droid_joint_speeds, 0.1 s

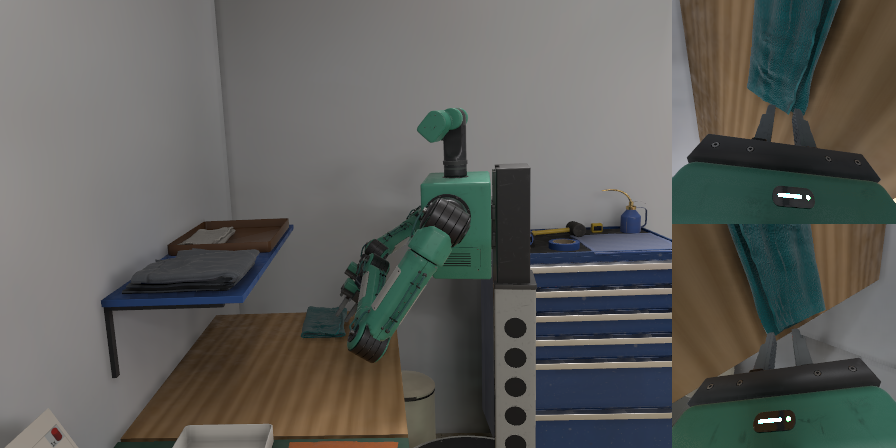R joints 43 63 -76 133 22 -68 -17, 476 -238 73, 58 10 -81, 81 5 58, 24. L joints 33 12 -73 119 0 -112 -4, 440 -14 72, 57 9 -82, -79 -21 -58, 26. Torso joints 641. Base. Camera -27 1944 753, 23 -96 -18, -97 -23 -5

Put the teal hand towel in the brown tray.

[0.07, -0.07, 0.17, -0.03, 0.39, -0.27, 0.36, 0.78, 0.56, 0.09, -0.25, -0.02, 0.93, -0.13, 1.22, 0.76, 0.004, 0.000, 0.000, 0.00]
